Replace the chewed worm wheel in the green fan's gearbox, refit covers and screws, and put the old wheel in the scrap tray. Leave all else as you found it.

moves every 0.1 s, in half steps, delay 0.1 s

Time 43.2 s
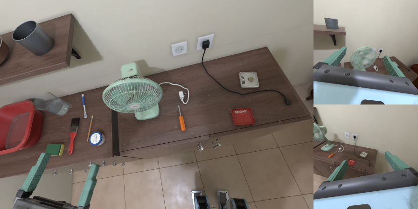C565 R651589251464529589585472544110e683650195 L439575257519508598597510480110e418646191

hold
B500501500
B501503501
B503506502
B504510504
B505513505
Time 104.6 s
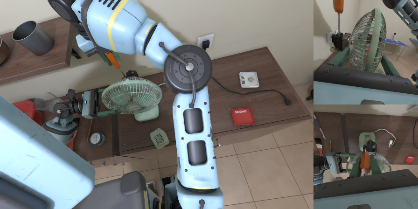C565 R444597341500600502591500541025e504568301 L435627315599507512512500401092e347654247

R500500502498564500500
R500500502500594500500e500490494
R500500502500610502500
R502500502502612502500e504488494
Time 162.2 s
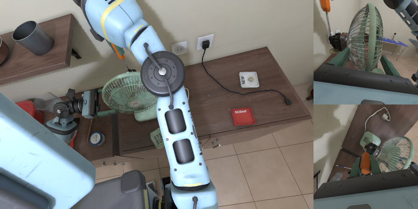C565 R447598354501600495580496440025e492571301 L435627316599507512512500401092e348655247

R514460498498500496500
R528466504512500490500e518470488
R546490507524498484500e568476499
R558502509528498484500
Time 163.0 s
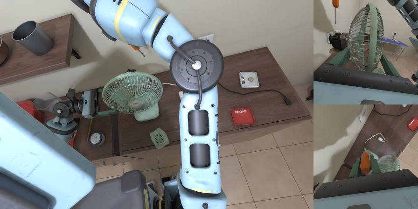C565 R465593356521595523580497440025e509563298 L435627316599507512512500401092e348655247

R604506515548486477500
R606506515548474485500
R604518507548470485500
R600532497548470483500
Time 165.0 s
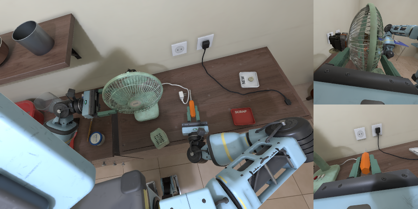C565 R514666315496503600600496504025e574613269 L435627316599507512512500401092e348654247

R465572408502454506500e511544462
R465574410500454506500e506544466
R471574428500462504500e498546476
R485572460500480502500e488550490
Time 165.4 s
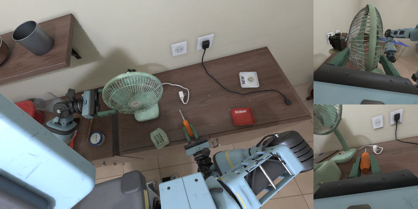C565 R507682296465500594594500535025e576624262 L435627316599507512512500401092e347654247

R494560486e484546496
R498544498e488534496
R500526500
hold
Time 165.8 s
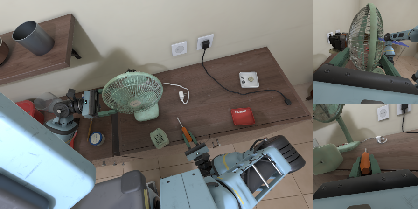C565 R506693293460500591591500540025e573633260 L435627316599507512512500401092e347655247

R500506500
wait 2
R500506500498500500511 L500500500500500500508
hold
L500500502
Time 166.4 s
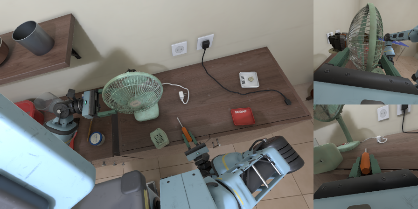C565 R505693292459499591591500541033e573634260 L435627316599507512512500401100e348655247

hold
hold
hold
R506490504
R506454506
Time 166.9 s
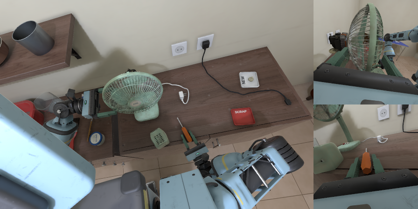C565 R505693292460499591591500540036e573634260 L435627316599507512512500401100e347655247

R506422524 L488498498
R511416556498502502500 L462496495
R515420582496502504500 L442498493
R517424594496502504500 L436502495
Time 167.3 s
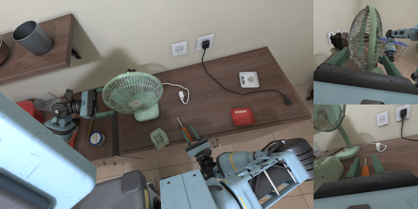C565 R507680299460501592592501540036e579622256 L432627315599507512512500401100e345654246

R519428598496502504500 L450522507504500502500
R519428600496502504500 L476556530512500506500
R515426598496502504500 L499582546516500508500
R507424596496504504500 L509590552518500508500
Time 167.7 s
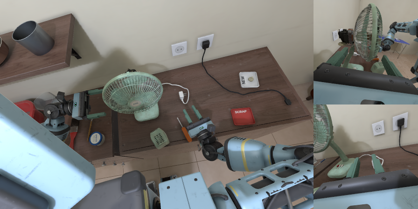C565 R511663320462502592592505538036e584609250 L421632318599509512512505401100e342655243

R499430582492504502500 L513578546516498508500
R493450556486502496500 L514556532512498506500
R488464534480500494500 L514538522508500504500
R488470526478500494500 L514530520506500504500
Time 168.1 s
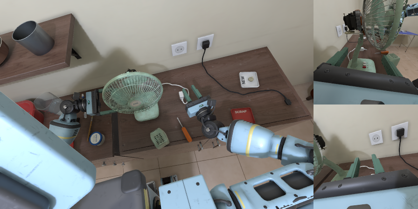C565 R511649337463508593593508536036e584604248 L424649327598512514512517402100e350657246

R488470528478500492500 L514530522506498504500
R486472528478500492500 L518528522506498504500
R482472524480498494500 L524520518
R482472520480500494500 L530512516
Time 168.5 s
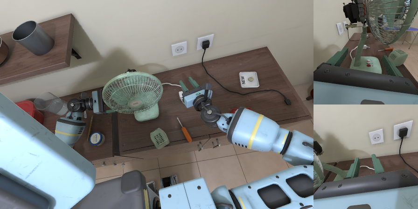C565 R508642343464525590593509535036e584603248 L427656331598513515511522403100e355657249

R482472520478500494500 L532510516
R480474518478500494500 L532510516
R480474518478500494500 L532510514
R476466522474498492500 L538510515
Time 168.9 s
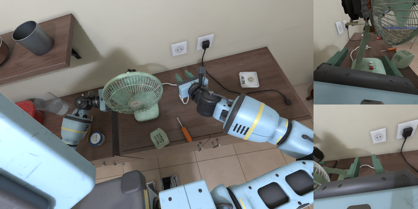C565 R504635348465540585593511534036e583604253 L434658335598514515511523403100e360656252

R470458528470498490500 L546508517
R464454528466498490500e459492579 L552508517
R452454527458500487500 L552508515
R432448525444500481500 L550506511
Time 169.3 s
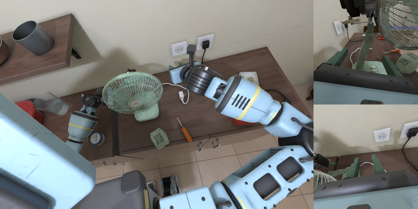C565 R498626354467559573594512533036e576604267 L444660338598514515511523403100e368654256

R416460513434500477500e376450632 L548508509
R412474495432500473500e361430612 L544508507
R416484485434502471500e353436590 L538506505
R422490481440502473500 L522500502
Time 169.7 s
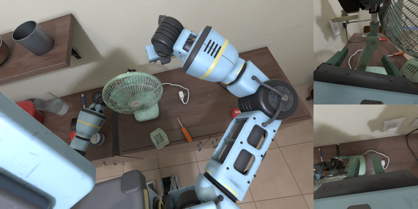C565 R479617356482593532596510527036e543590298 L456662341598514515511523403100e378651260

R426498479446502475500
R428500479454502477500e364466532
R432504483468502484500e392462513
R440508487482502492500e420472505 L500500500
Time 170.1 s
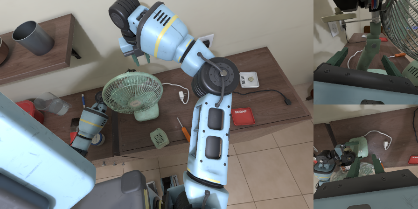C565 R464616352498600496597503524036e520585305 L457662341598514515512523403100e378651260

R448516489e450494503
R458516493e470504502
R478512496e484506504
Re498498500
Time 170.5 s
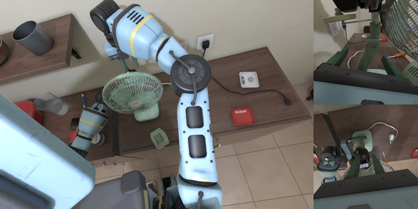C565 R452619349502599488597501523036e507582305 L457662341598514515512523403100e379651260

hold
hold
hold
R500512500500496500488 L500500500500500500491
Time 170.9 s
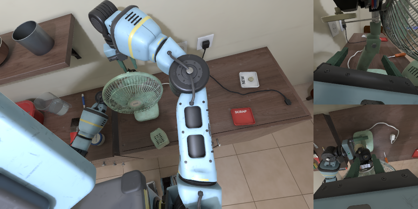C565 R452619349501599488597501523036e506581305 L457662341598514515512523403100e378651260

R500524500502492500500
R500526500 L500502500500500500491
R500520498
L500500500500500500491
